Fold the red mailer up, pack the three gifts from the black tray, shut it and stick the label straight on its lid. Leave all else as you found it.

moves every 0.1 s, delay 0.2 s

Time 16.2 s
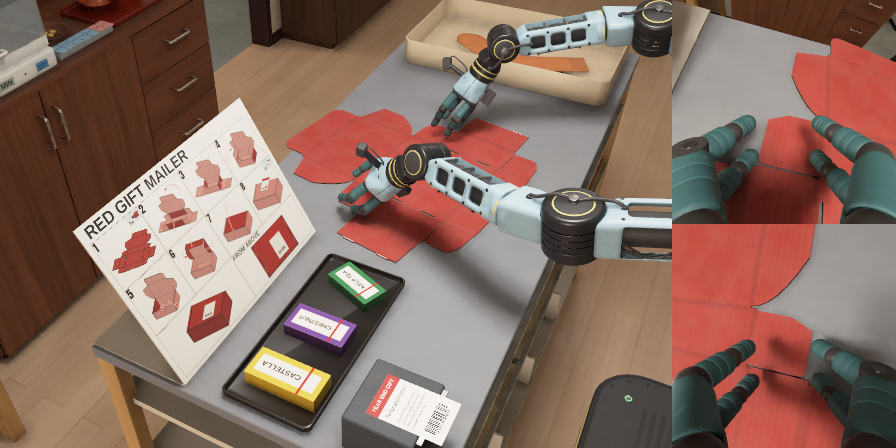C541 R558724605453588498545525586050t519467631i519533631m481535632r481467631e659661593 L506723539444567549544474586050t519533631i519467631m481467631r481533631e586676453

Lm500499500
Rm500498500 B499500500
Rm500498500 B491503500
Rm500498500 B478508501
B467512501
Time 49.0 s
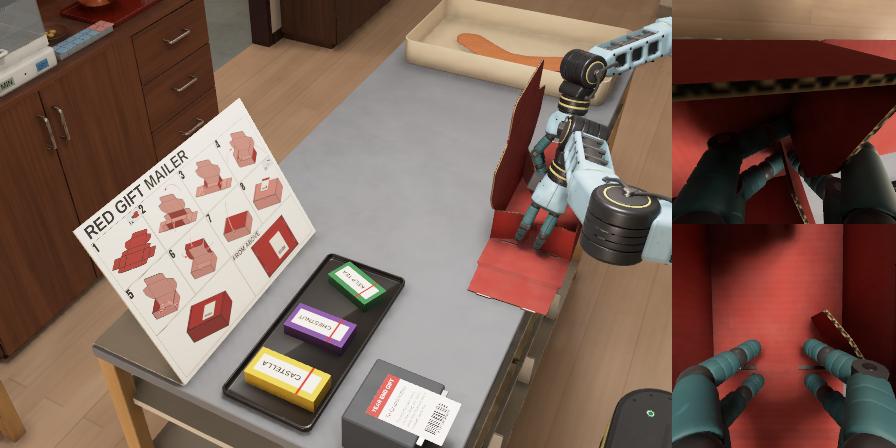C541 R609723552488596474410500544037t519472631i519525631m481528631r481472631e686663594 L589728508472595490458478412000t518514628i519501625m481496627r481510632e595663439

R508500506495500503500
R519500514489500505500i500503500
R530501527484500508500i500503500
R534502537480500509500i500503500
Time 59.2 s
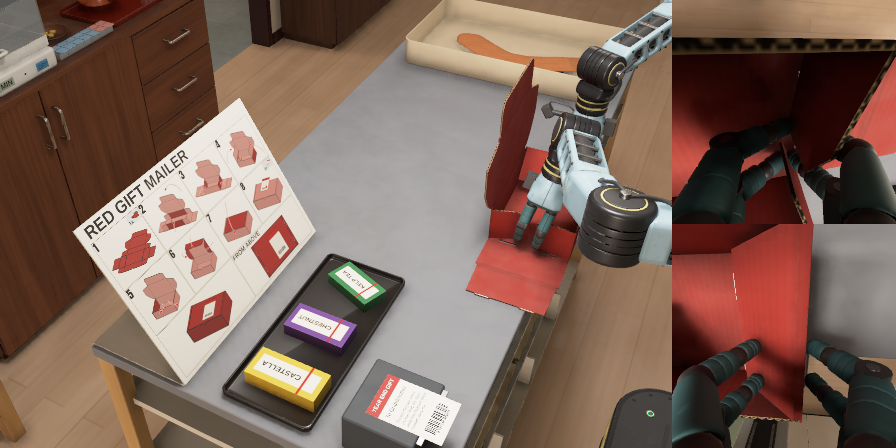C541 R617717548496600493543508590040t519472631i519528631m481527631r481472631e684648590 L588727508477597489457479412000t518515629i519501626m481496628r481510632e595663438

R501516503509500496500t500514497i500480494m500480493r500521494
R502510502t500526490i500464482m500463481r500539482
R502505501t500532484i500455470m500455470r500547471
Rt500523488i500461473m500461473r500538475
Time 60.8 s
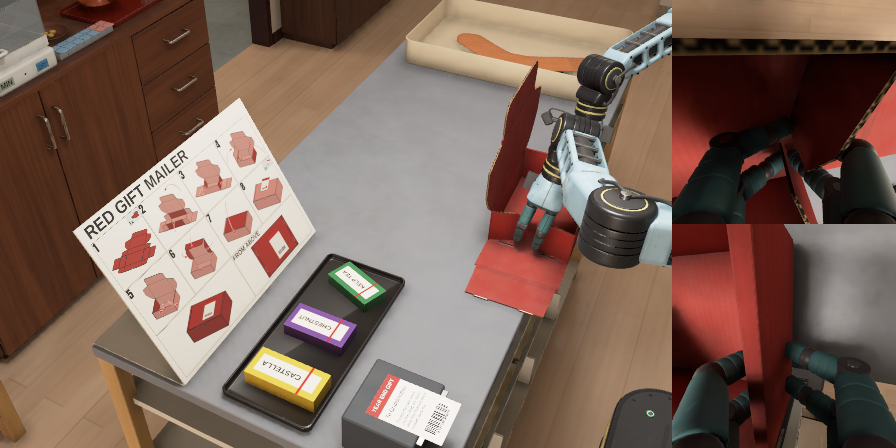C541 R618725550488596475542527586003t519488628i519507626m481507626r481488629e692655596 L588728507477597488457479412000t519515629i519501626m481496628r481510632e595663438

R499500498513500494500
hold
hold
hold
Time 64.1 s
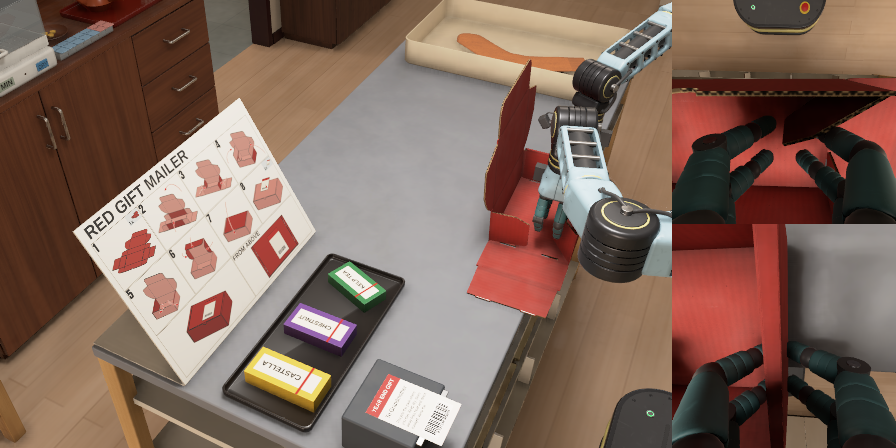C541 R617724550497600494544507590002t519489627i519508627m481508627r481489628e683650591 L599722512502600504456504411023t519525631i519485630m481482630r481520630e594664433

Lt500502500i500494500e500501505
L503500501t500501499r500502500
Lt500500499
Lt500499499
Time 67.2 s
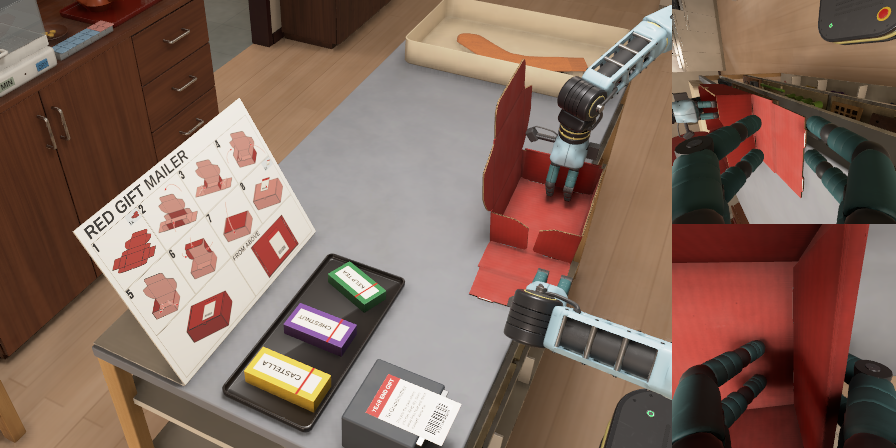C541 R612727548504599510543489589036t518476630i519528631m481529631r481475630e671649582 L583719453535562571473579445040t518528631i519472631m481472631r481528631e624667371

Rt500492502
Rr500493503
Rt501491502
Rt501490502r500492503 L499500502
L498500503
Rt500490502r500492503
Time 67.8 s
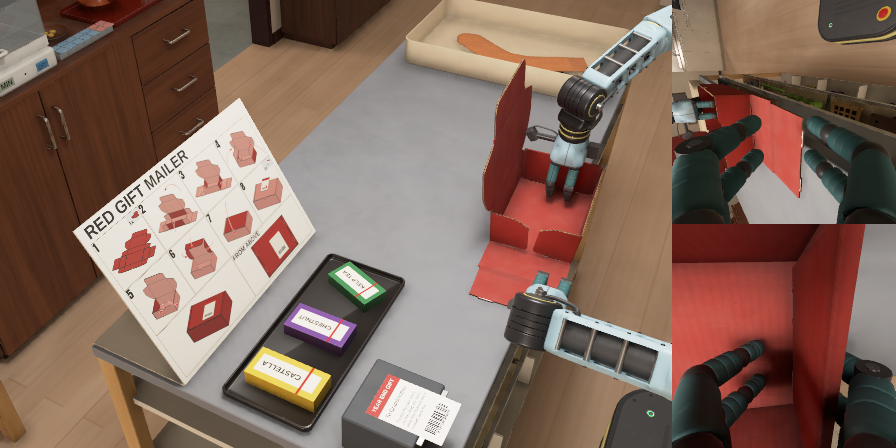C541 R612727548504599509543490589037t519475630i519528631m481529631r481474630e671649582 L583719453534562571473579444040t518528631i519472631m481472631r481528631e624667371

Rt500489502r500491503 L499500503
hold
Rt500489502r500491502
Rt500489502r500490502
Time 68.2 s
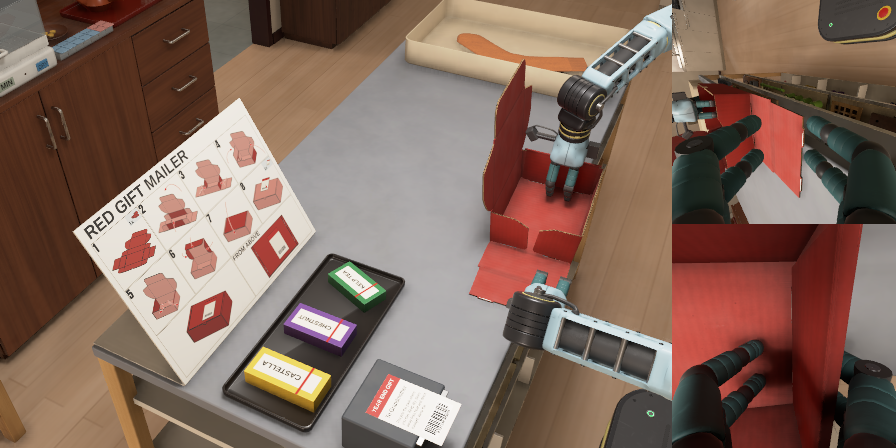C541 R613727548504599509544490589038t519474631i519528631m481528631r481474631e671649582 L583719453534562571473578444040t518528631i519472631m481472631r481528631e624667372

Rt500488502
Rr500490502 L500507503
Rr500490502 L502525506500499500500
Rt500488501r500490502 L506536515500498500500
Rr500489502 L513533529
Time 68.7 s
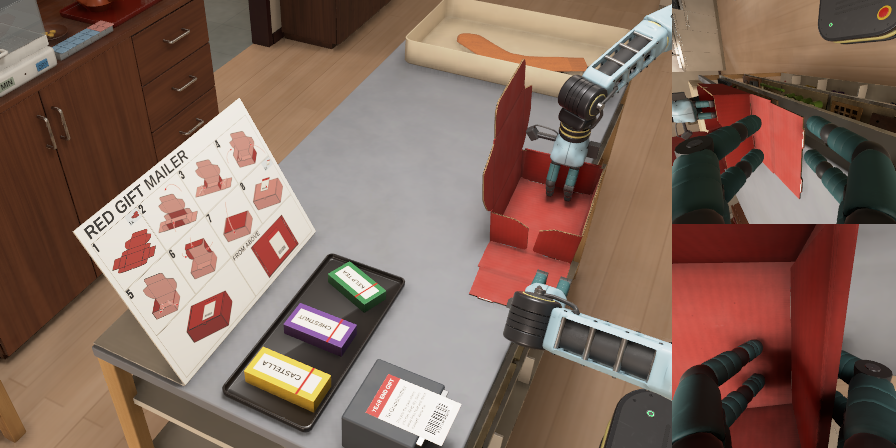C541 R613727548504599509544490589039t519473631i519528631m481528631r481473631e671649582 L583721454534562571473579445040t518528631i519472631m481472631r481528631e623668372

Rt500487501 L517517538
L516495535500499500500
Rr500489502 L512475528
Rr500489502 L508459523
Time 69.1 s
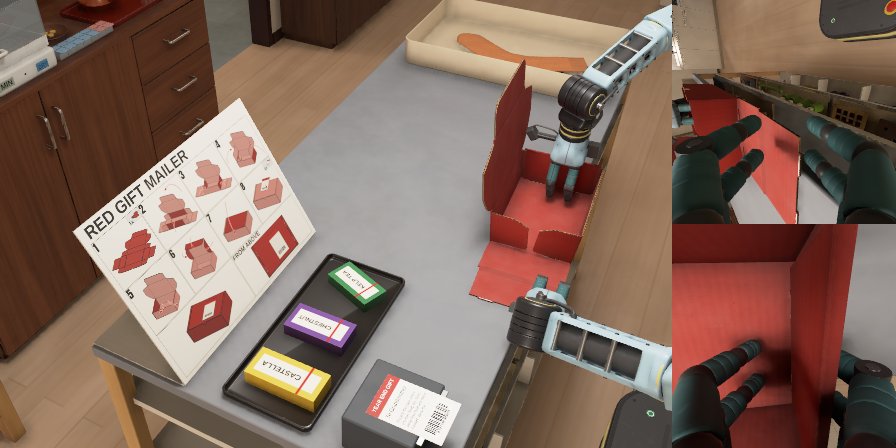C541 R613727548504599509543490589040t519472631i519528631m481528631r481473631e671649582 L587729462533562571474579444040t518528631i519472631m481472631r481528631e621670374

L505451523
Rr500489502 L502448527
L502449532
L503452538r500497499
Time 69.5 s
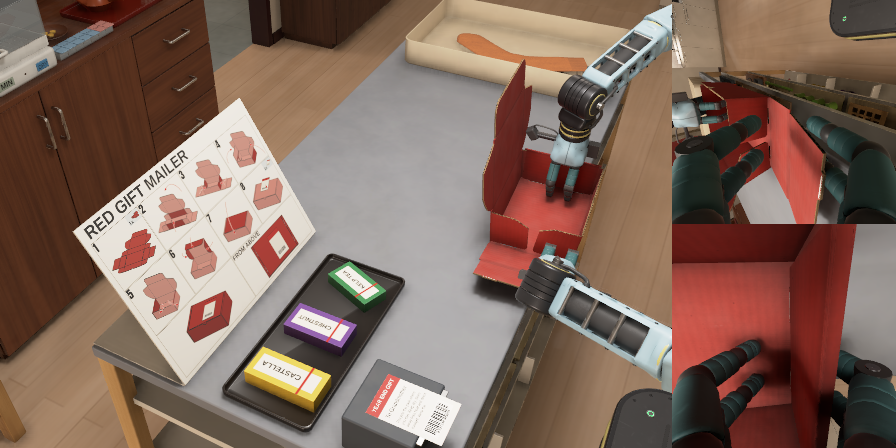C541 R613727548504599509544490589040t519472631i519528631m481528631r481473631e671649582 L590714471533562571474578444040t518528631i519472631m481472631r481530631e620669375

L505456543e477497520
Rt500491502r500489502 L507462548502500499500
L509470549503500499500r500498500
L511478550505500497500t500499500
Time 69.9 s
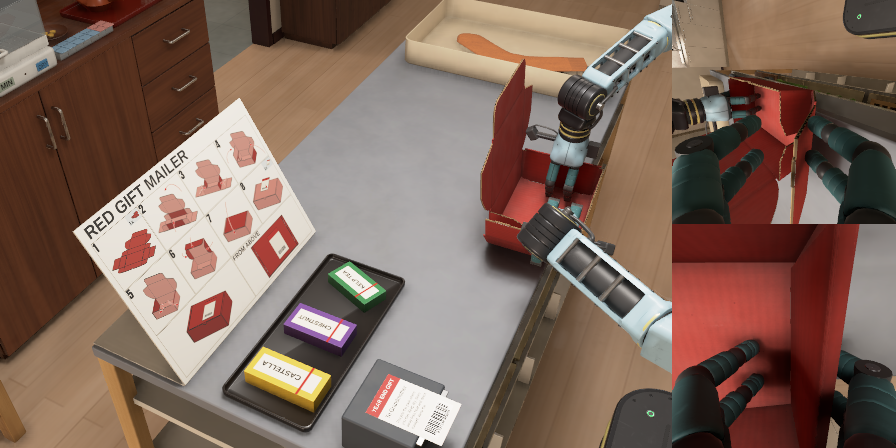C541 R612727548504599509544490589042t519470631i519528631m481528631r481472631e671649582 L591701482533562571474578444041t518529631i519472631m481472631r481529631e615668378

Rr500489502 L513487548508500496500
Rt500492501 L514500546510500495500
L512510536509500496500t500499500
Rt500493501 L504518516
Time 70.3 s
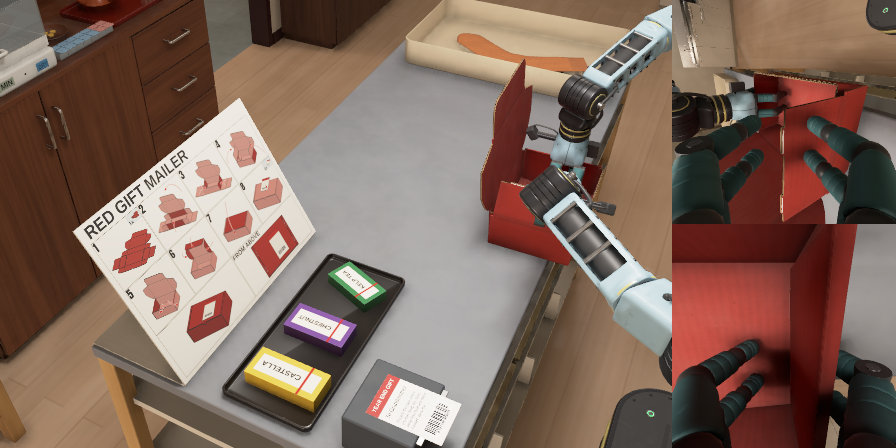C541 R612727548504600509544490590042t519470631i519528631m481528631r481472631e672650582 L594694498535557574476582448040t518528631i519472631m481472631r481528631e608668387

L497520497500499500500r500500501
L492521485492499504500r500501500
Rt501494502 L490521482485500507500
L491522484482500509500r500503500
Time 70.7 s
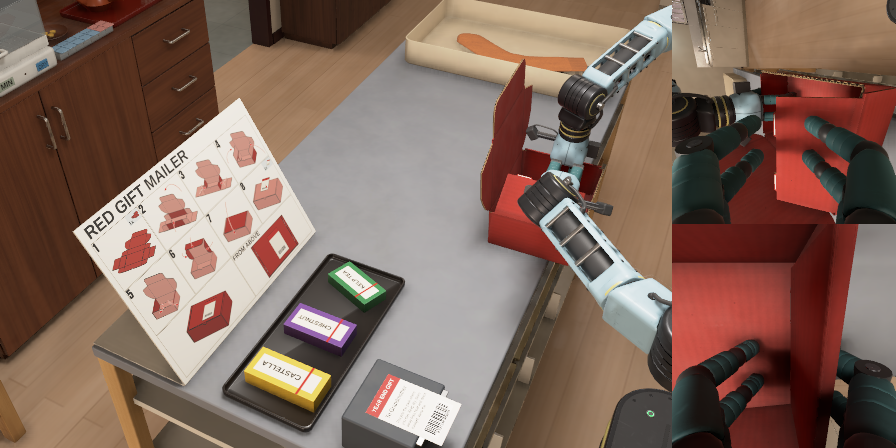C541 R612727548504600509543490590042t519470631i519528631m481528631r481472631e672650582 L595700501536554576477584451038t518526631i519472631m481472631r481526631e606671390

L494523490481500509500
Rt500495501r500488501 L497528496480500509500t501503500i500506499r500501500
L500531502478500510500t501506501i500510499m500507499
L503531508473500512500t500509503i500514499m500510499r500505502e482489532
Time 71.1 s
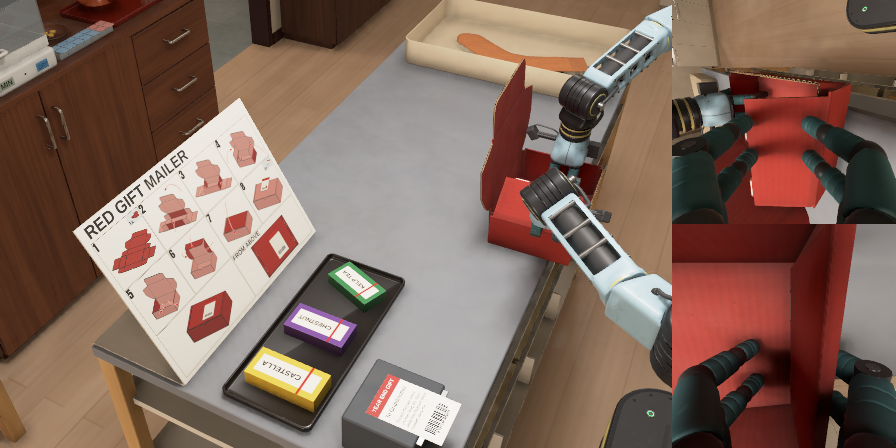C541 R613727548503600509544490589042t519470632i519528631m481528631r481472631e672650582 L594704497530569566471573438043t518522630i519463632m481465632r481525630e606669390

L504526513470500514500t500510503r500508503e479485545
Rt500495501 L503515512467500516500t500502501i500503500r500503501e479479552
Rt501495501 L503511509467499516500t500499499e482478556
L501510507469499516500i500499500r500499500e486480555
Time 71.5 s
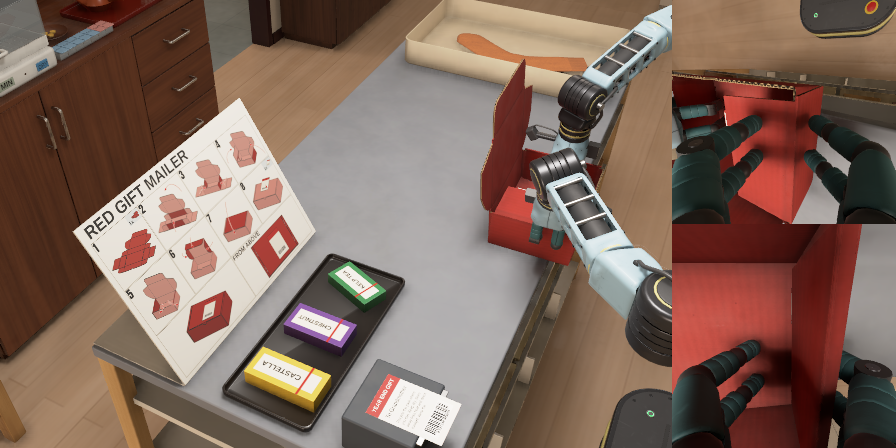C541 R612727548503600509543490590041t518471631i519528631m481528631r481472631e672650582 L595713499519590539461543419040t519531632i519474631m481473631r481529631e599665403

Rt501496501 L500508505474499513500t500498499i500498500e491483548
L499506502483499509500t500499500m500499500
Rt501497501 Lm500498500
L499502500496500502500i500499500
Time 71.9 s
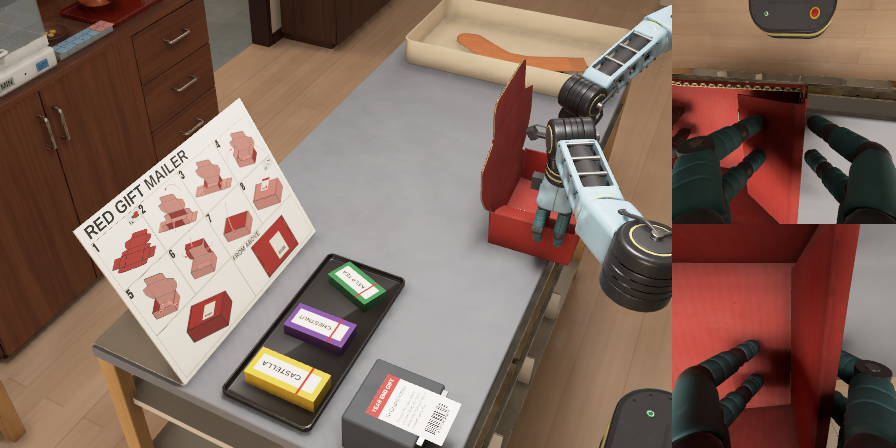C541 R612727548504600509543490590041t518471631i519528631m481528631r481472631e672649582 L595716500507599513458515410039t519528631i519473631m481474631r481528631e595660416

L499502500498500501500m500498501
Rt501498501r500488502
R501511501502501498500 Li500499501m500498501
R501509500t500504501i500495500m500495500r500500502 L499504499498500500500t500495500m500499500r500494500
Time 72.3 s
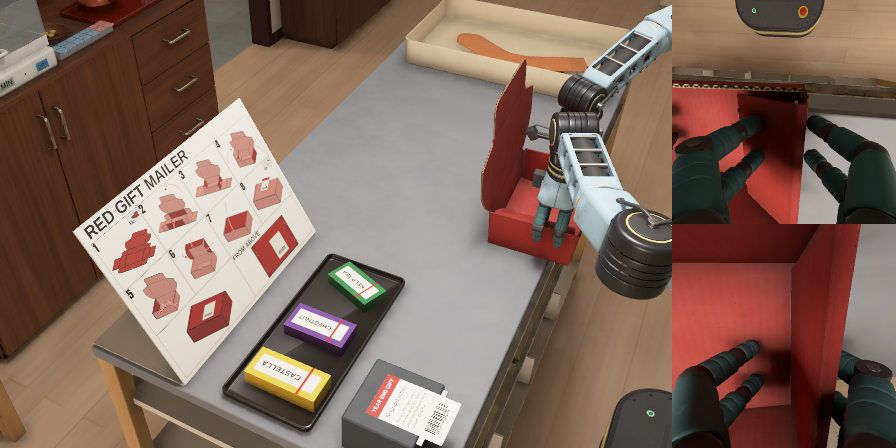C541 R612727548504600509543490590041t518471631i519528631m481528631r481472631e672650582 L595716500503600508458509410040t519528631i519472631m481473631r481528631e595659420

R502503499502500498500t500504500r500503501 L497511500496501501500
R505497498501499499500t500505500i500495500m500495500r500504500 L496518500494501503500t500495500
R511492498496499501500t500505500i500500499m500499500r500505500 L496521499491501504500t500495500r500494500
R515489498494500503500t500505500 L498519497491501505500t500495498i500511497m500510498r500491497
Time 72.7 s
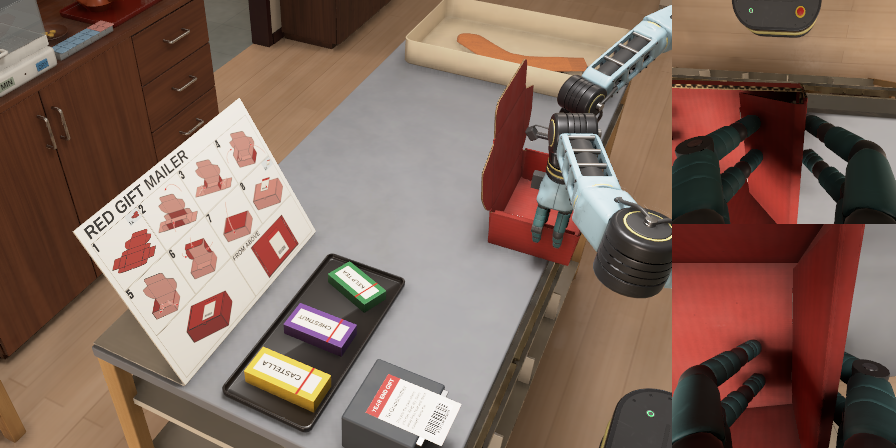C541 R612727548504599509543490590038t518472631i519527632m481527632r481474631e671650582 L594718500503600506458506410037t519524631i519471632m481471631r481524631e595659421

R513491499t500505500i500501500r500505500 L500513496492501504500
R509496500498500501500t500505500r500505500 L501508496t500494499i500513497m500513498r500490497
Rt500505500r500505500 L500505497497500501500t500495499r500491497
R502500501498500500500t500505500r500505500 L499503498500500500500t500494499i500508499m500508499r500490498
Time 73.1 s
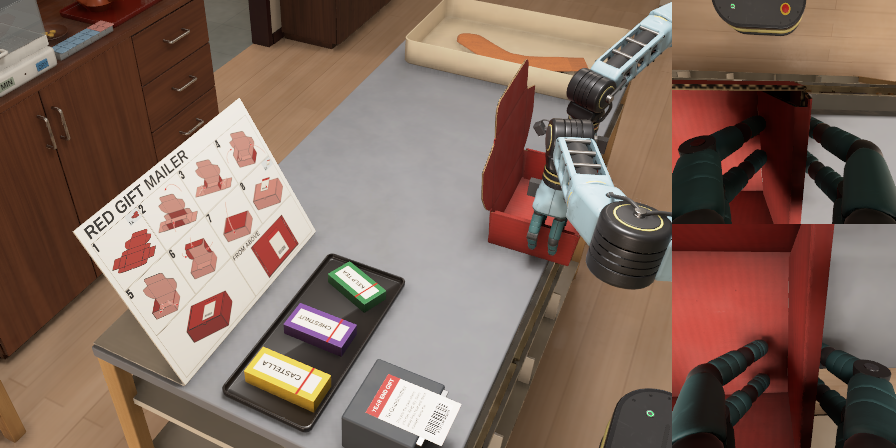C541 R616725547502600504543495590031t518479631i519527631m481526632r481479631e676648585 L593723500498600497457496410026t519520629i519477630m481477630r481519630e594660425

R503500503493500503500t500505500r500505500 L499501498505500498500t500493498i500508498m500508498r500489497
R504500505489500506500t500505500r500505500 L499501497510500495500i500509497m500510497r500488496
Rt500505500r500505500 L499501496514500493500t500493498i500511497m500511497r500488496
R502500503t500505500r500505500 L499501496516500492500i500512496m500512496r500488495
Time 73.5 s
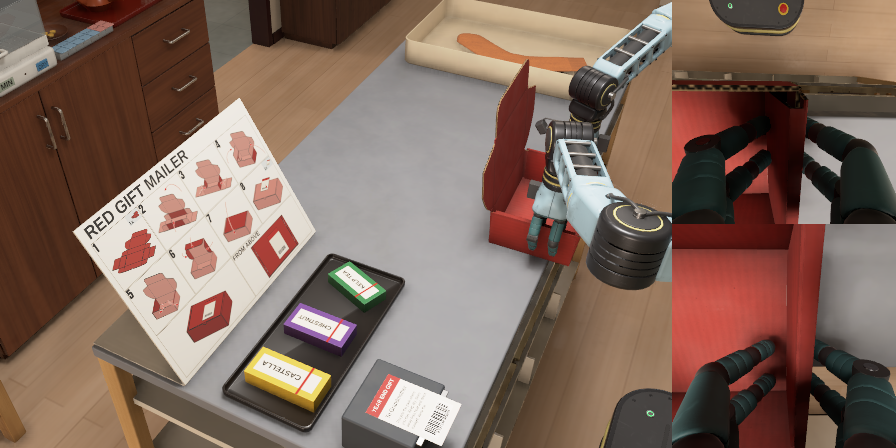C541 R616725548500600500543500590025t518485631i519527631m481526632r481485631e678649587 L593724499499600498457498410017t519515629i519481630m481481630r481514629e594660425

R501500501498500501500t500505500r500505500 L499500496517500492500t500494498i500513496m500513495r500487495
Rt500505500r500505500 L499500496517500492500t500494498i500513495m500514494
Rt500505500r500505500 L499499496516500492500i500513495m500514494r500489496
Rt500503499i500495499m500494499r500504499 L500499497t500492498i500514495m500516494r500487496
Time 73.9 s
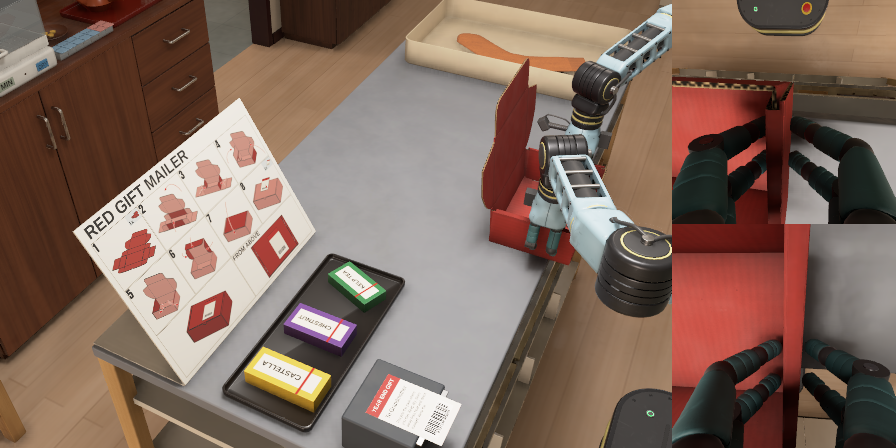C541 R617725549497600494543507590019t518491631i519527631m481526632r481490631e682651590 L592724498507599515457516411010t519511628i519485629m481484629r481510628e595663415

Rt500515492i500474491m500473490r500523487 L501500499500500500500i500514494m500516493r500487495
Rt500501500i500495500m500494500r500502500 L501500501490500505500t500492497i500515493m500518492r500486494
Rt500498501 L501500502483500508500t500492496i500517492m500520490r500485493
Rt500510495i500482494m500481493r500518490 L501499502483500509500t500491495i500518491r500484492
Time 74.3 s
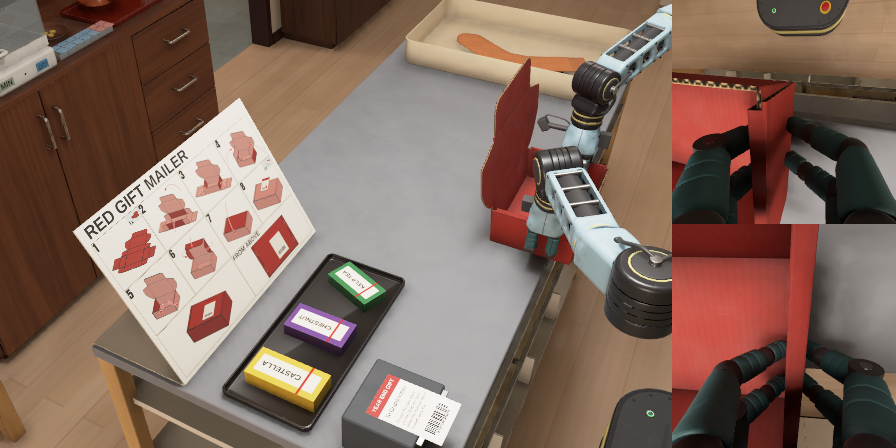C541 R617725549497600494543507590005t518498629i519519630m481518630r481497630e682651590 L592724498510597521458524412005t519509628i519488629m481487629r481507628e596665411

Rt500522485i500463480m500463479r500534474 Lt500490495i500519491m500521489r500483491
R501499499t500527479i500457470m500457468r500540462 Lt500489495i500519490m500522489r500482490
Lt500488494i500520490m500522488r500480489
Rm500459469 Li500520489m500523487r500479488
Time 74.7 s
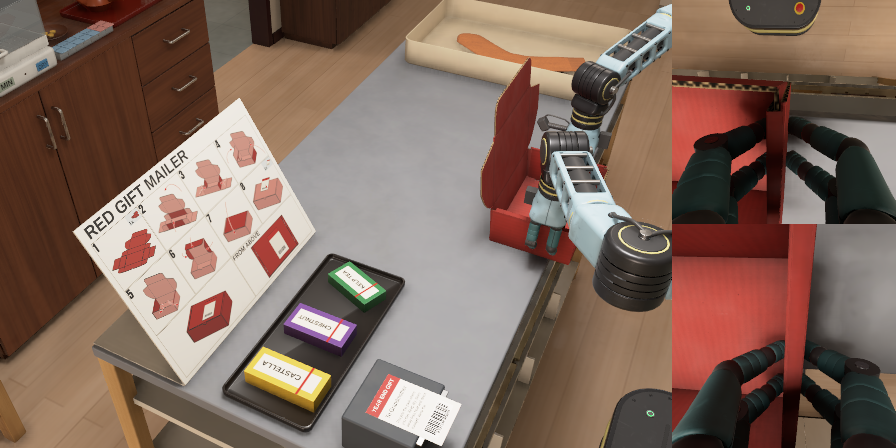C541 R617725549497600494543507590003t518498629i519518630m481516630r481497630e682651590 L592724498503600507457508410004t519509628i519489628m481488628r481507628e595662417

Rm500459470 L501500499t500486493i500521488m500524486r500478487
Li500522488m500525486r500477487
Lt500485492i500523487m500526485r500476486
Lt500484492i500524486m500527484r500475485
R502499500 L502501498t500484491i500525485m500528483r500474483
L503501497t500483491i500526485m500529482r500473483
Lt500482490i500527484m500530481r500473482
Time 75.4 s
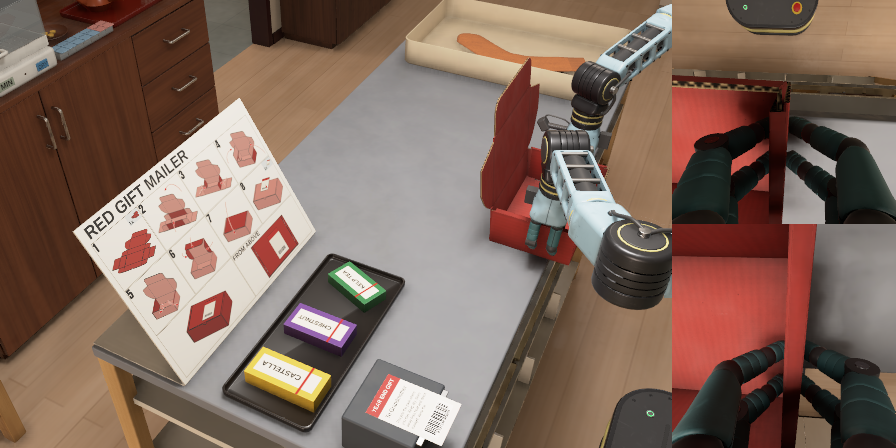C541 R617725549497600494543507590002t518499629i519517630m481516630r481497630e682651590 L592724498503600507457507410003t519509628i519489628m481488628r481507628e595662418

Li500528483m500531480r500472481
Lt500482489i500529481m500532479r500471480
Lt500481488i500530480m500532478r500470479
Lt500480488i500531479m500533477r500469478
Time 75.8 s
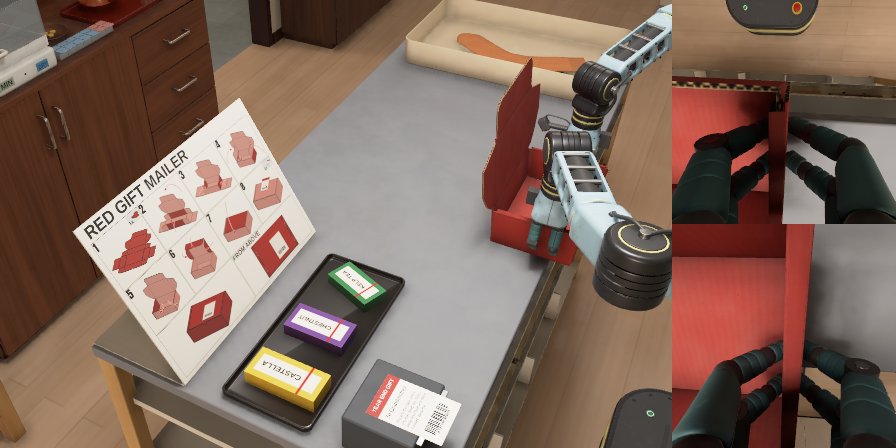C541 R617725549497600494543507590002t518499629i519517630m481516630r481497630e682651590 L593724498503600507457507410003t519508628i519489628m481488628r481507628e595662418

Li500532478m500534476r500469477
R501499501 L500500499t500479487i500533477m500535475r500468476
R499498501 L499498500i500533476m500536473r500467475
R495498503 L495498503t500478486i500534475r500466474
R488498506 L488498506m500537472r500466473
R483499509 L483499509
R479499511 L480499511
R482500511500499501500 L482499510e499497513
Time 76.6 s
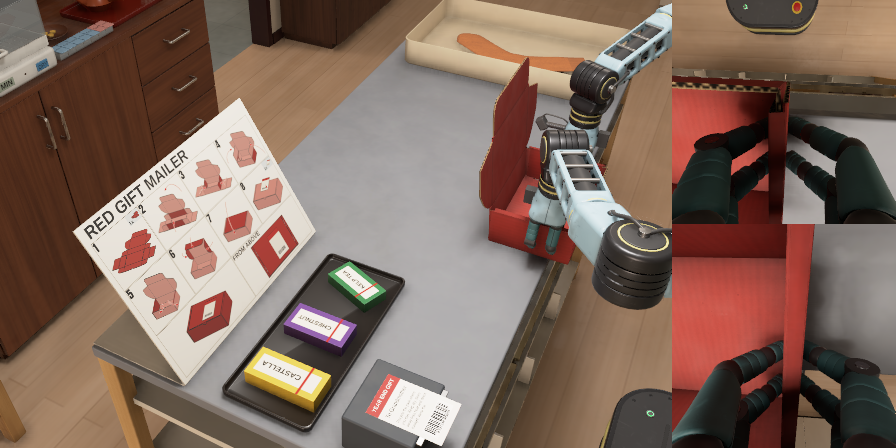C541 R615724549497600494543507590002t518499629i519517630m481516630r481497630e681651590 L591724498503600507457507410002t519508628i519489628m481488628r481507628e595662419

R488499507
L495499503
hold
hold
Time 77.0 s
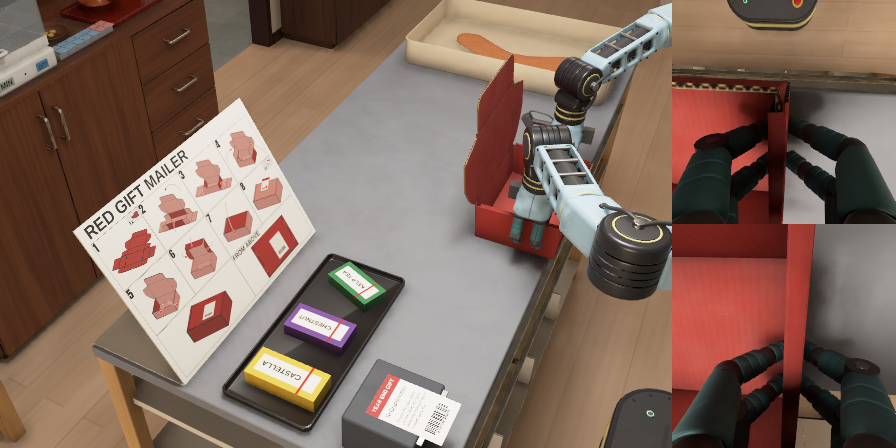C541 R609724553498600494542507590002t518499629i519517630m481516630r481497630e678652588 L585724502503600506457507410002t519508628i519489628m481488628r481507628e594662422

hold
Rt500525481
hold
L500499500
hold
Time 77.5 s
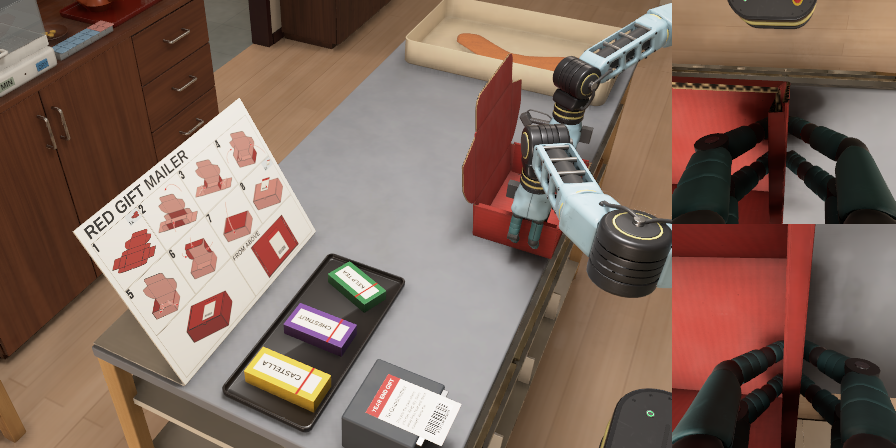C541 R609724553497600494542507590002t518499629i519517630m481516630r481497630e678652588 L585724502503600507457507410002t519508628i519489628m481488628r481507628e594661423

hold
R501500500500500500500
L501499499
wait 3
B506504500
B517513500
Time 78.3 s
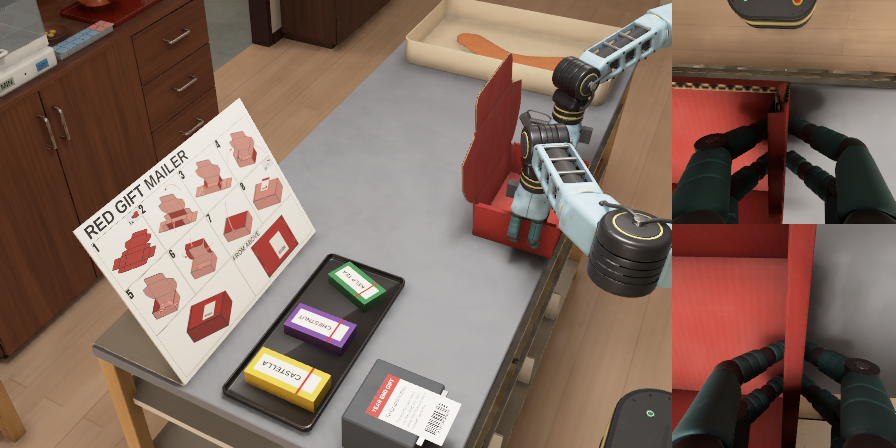C541 R609724553497600494543506590002t518499629i519517630m481516630r481497630e678652588 L584724502503600507457507410002t519508628i519489628m481488628r481507628e594661423

B530522500
Lm500537471 B539528500
B544532500
B544532499
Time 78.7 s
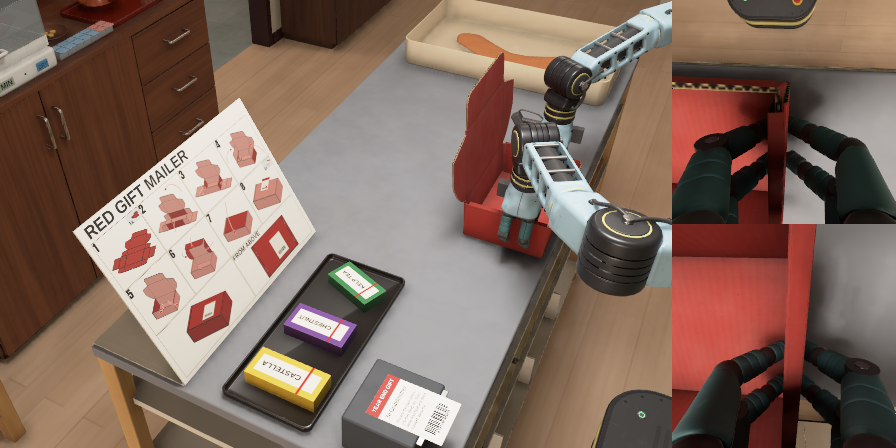C541 R601724552497600494543507590002t518499629i519517630m481516630r481497630e669652586 L577723501502600506456507410002t519508628i519489628m481488628r481507628e586661422

B540529499
B532523500
B520515500
B508506500
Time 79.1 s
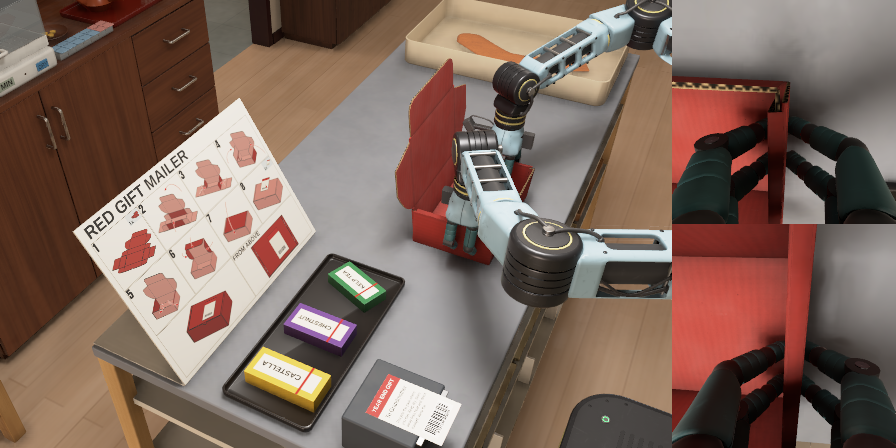C541 R575725548498600494543506590002t518499629i519517630m481516630r481497630e643652583 L551724497503600507456507410002t519508628i519489628m481488628r481507628e559661418

hold
R504498501
hold
hold
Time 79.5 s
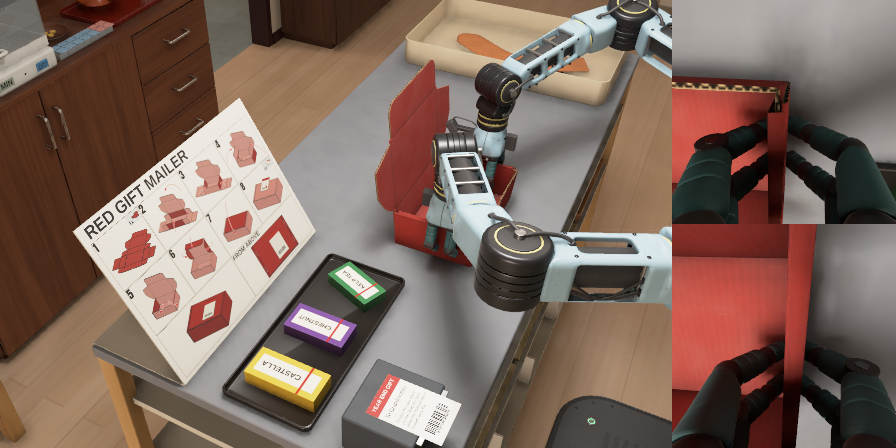C541 R571724547497600494543506590002t518499629i519517630m481516630r481497630e641652582 L547724496503600507456507410002t519508628i519489628m481488628r481507628e557661417

hold
hold
hold
Rt500518488i500468482m500469481r500531476 Lt500484491i500526484m500529481r500474483
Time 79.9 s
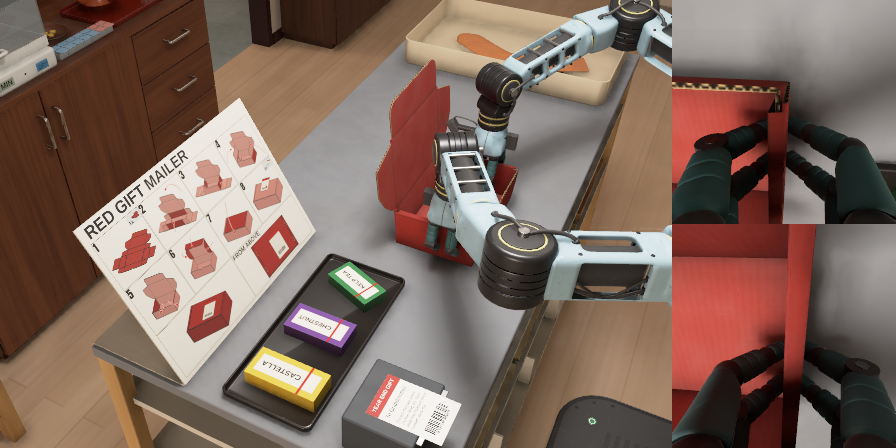C541 R571725547498600494543506590002t518499629i519517630m481516630r481497630e640652582 L547724496503600506457507410002t519508628i519489628m481488628r481507628e557661417

R501500500500500500500t500506497i500490496m500490496r500510494 Lt500495498i500508497m500509496r500492496
Rt500499500i500501500m500501500r500499500 Lt500501500i500499500m500499500r500501500
Rt500497500i500503500m500503500r500497500 Lt500503500i500497500m500497500r500503500
Rt500494500i500505500m500505500r500494500 Lt500506500i500495500m500495500r500506500
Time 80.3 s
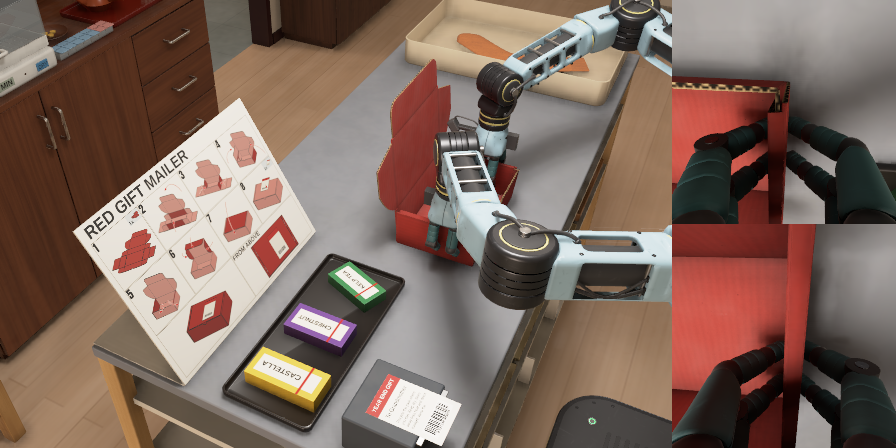C541 R571724547497600494543506590003t518498629i519518630m481516630r481497630e640652582 L547724496503600506457507410003t519508628i519489628m481488628r481507628e557661417

Rt500480501i500514501m500514501r500481500 Lt500511501i500491501m500491501r500513501
Rt500480501i500512501m500512501r500480500 Lt500510502i500490502m500490502r500512502
Rt500487501i500505500m500505500r500487500 Lt500507502i500494502m500495502
Rt500497500i500497500m500497500r500495500
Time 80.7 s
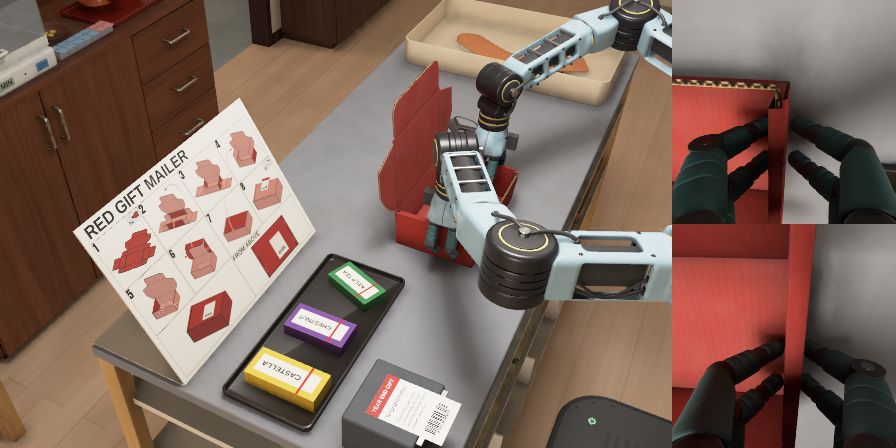C541 R571725547498600494543506590018t518489630i519524630m481522631r481489631e640652582 L547724496503600506457507410016t519515628i519483629m481482629r481514629e557661417

Ri500493500m500494500 Lt500502501r500502501
Rr500501500
Ri500496500
R501497500 L501498500
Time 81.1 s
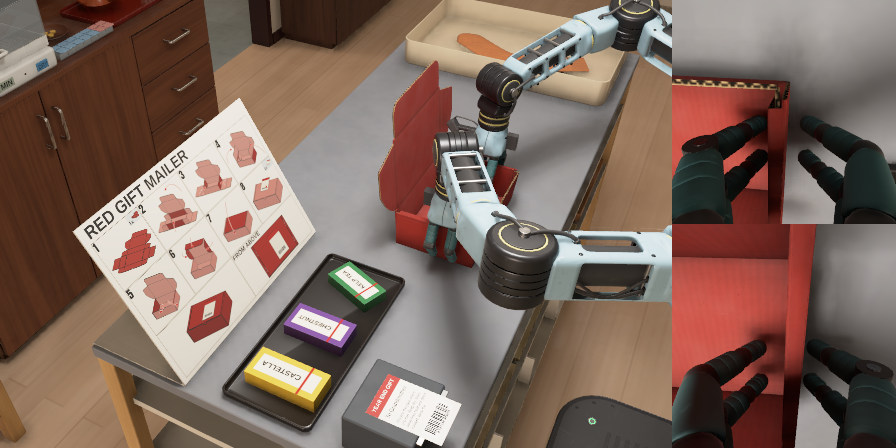C541 R571725547498600494543506590033t518477631i519526631m481525631r481476631e640652582 L547724496503600506457507410029t519522631i519477631m481477631r481522631e557661417

R502491502502502500500 L502493502498502501500
R503482504503504499500 L503485503497503502500
R503468503 L503471502497503502500
R503458502502503499500 L501460501
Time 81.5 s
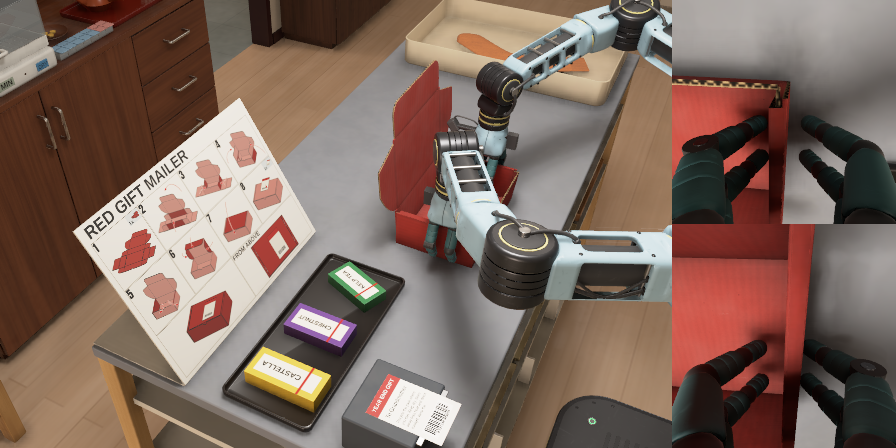C541 R571724548498600494543506590030t518477631i519523631m481523631r481477631e641652582 L547723496503600506456507410029t519523631i519477631m481477631r481523631e557661418

R503456501503501499500 L498457501497501501500
R504462503503501498500 L494462499496500501500
R507473509503500498500 L491473492
R509485515 L490484486498500501500
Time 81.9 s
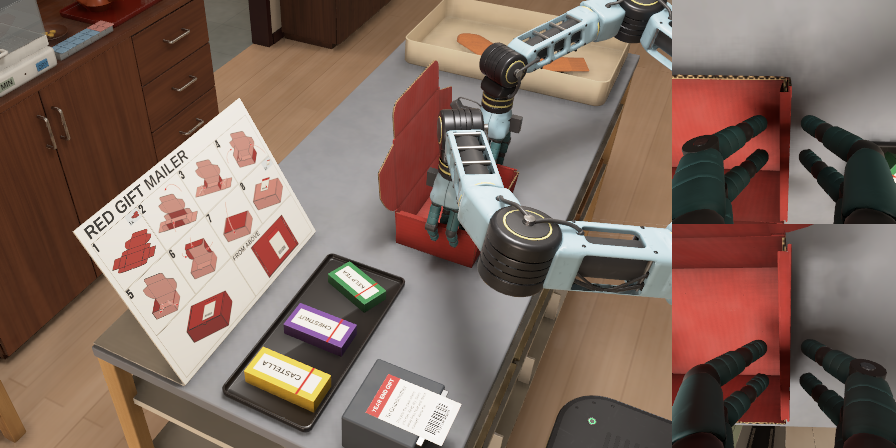C541 R572713549498600497546503589030t518477631i519523631m481523631r481477631e642647582 L547713497501600503454503411029t519523631i519477631m481477631r481523631e557657419

R509493513 L493493487
L496497491
hold
hold
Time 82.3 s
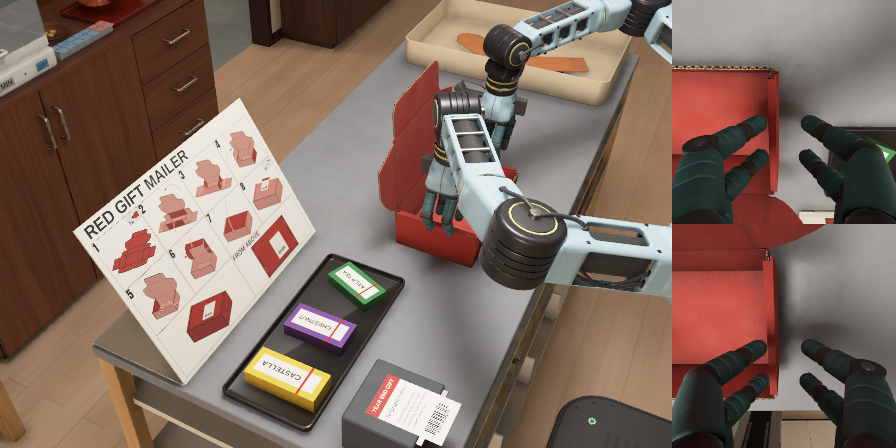C541 R574706553500600500546500589030t518477631i519523631m481523631r481477631e645645583 L544706494500600500454500411029t519523631i519477631m481477631r481523631e558654418

hold
hold
R506503498 L505503497
R510506497500501500500 L508507495500501500500
R510511497 L507511495
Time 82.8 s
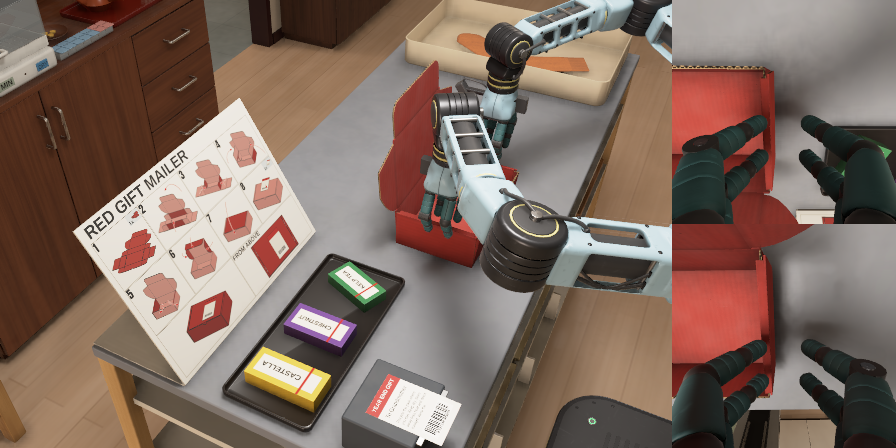C541 R575706553500600500546500589030t518477631i519523631m481523631r481477631e645645583 L543706493500600500454500411029t519523631i519477631m481477631r481523631e558654418

R506514498 L505514496
R503515499 L502515498
R502514499 L501514499
R502514500t500499501 L501513499
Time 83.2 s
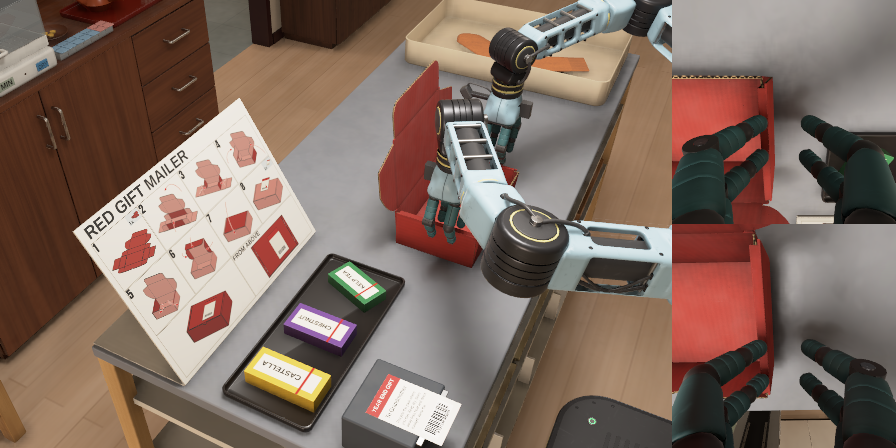C541 R577709552500600500547500588029t518478630i519523631m481523631r481477631e646646584 L545709492500600500453500412029t519523631i519477631m481477631r481523631e557655416

R501515500t500498502 L500514499i500499501
Rt500497502r500499501 L500514499m500499501
Li500498502
Rt500496503 Lm500498502
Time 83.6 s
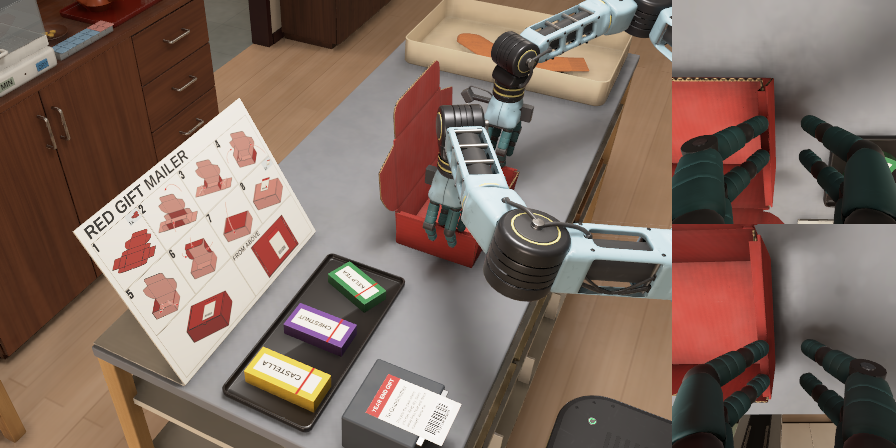C541 R577710552498600499547502588028t519479629i519523631m481523631r481478630e647646585 L546710492500600502453502412028t519523631i519478630m481478630r481523631e557656416

Rt500495503r500498501 Li500497503m500497502
hold
Rt500494503 Li500496503
R500511502t500487503i500506500m500506500r500491501e496499497 L499509499t500507500i500489503m500489502r500507500
